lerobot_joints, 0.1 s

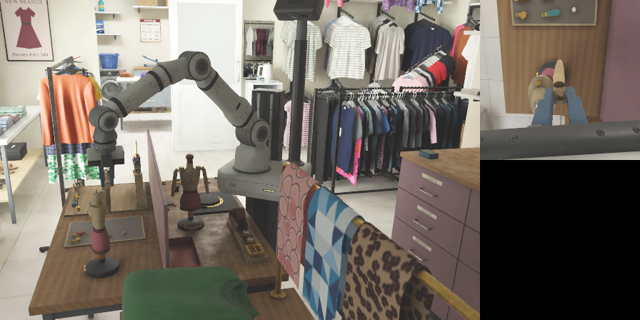R joints 27 41 78 -10 64 -65, 598 -316 306, -12 -12 -99, -67 74 -1, 17. Torso joints 608. Base. Camera 1668 552 786, -90 -34 -29, -36 93 2
{"j1.pos": 27.3, "j2.pos": 41.4, "j3.pos": 77.7, "j4.pos": -10.0, "j5.pos": 64.3, "j6.pos": -64.5, "grip.pos": 16, "t1.pos": 607.5, "forward.pos": 0.0, "left.pos": 0.0, "turn_left.pos": 0.0}

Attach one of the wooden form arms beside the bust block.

{"j1.pos": 28.6, "j2.pos": 44.7, "j3.pos": 72.7, "j4.pos": -10.0, "j5.pos": 65.7, "j6.pos": -66.1, "grip.pos": 0, "t1.pos": 607.5, "forward.pos": 0.0, "left.pos": 0.0, "turn_left.pos": 0.0}
